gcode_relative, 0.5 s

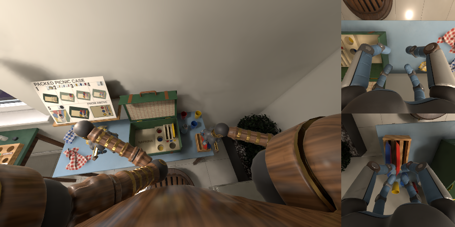R 391 -346 190, 17 0 -98, 73 68 12, 28, tips 0 -24 179, 24 0 179, 0 24 179, -24 0 179. L 389 375 298, 0 0 -100, -71 71 0, 65, tips 0 42 179, 42 0 179, 0 -42 179, -42 0 179. Base. Camera 103 -12 1083, 53 -7 -84, -13 -99 0

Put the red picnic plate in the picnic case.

T1 G91 G1 X0.5 Y-0.5 Z-5.7 A0.0 B0.0 C0.0 S28.8
T2 G91 G1 X0.3 Y0.2 Z-0.2 A0.0 B0.0 C0.0 S65.4
